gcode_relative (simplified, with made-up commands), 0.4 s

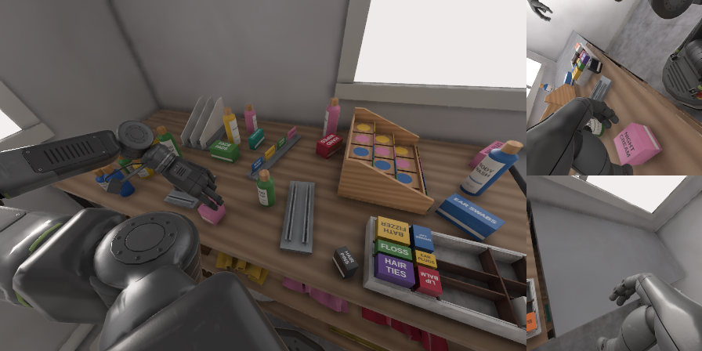R 512 -340 284, 0 1 -100, 94 -34 0, 56, tips 15 11 124, 24 82 125, 6 82 125, -10 40 66, -21 39 59. L 160 460 85, 24 9 -97, -36 93 0, 63, tips 15 -8 124, 24 -86 125, 6 -86 125, -10 -40 66, -21 -39 59. Base. Head 52 40. Camera 106 67 497, 39 60 -70, 78 -62 -10

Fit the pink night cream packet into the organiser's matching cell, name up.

T2 G91 G1 X1.6 Y-1.1 Z-23.0 A0.0 B0.0 C0.0 S62.5
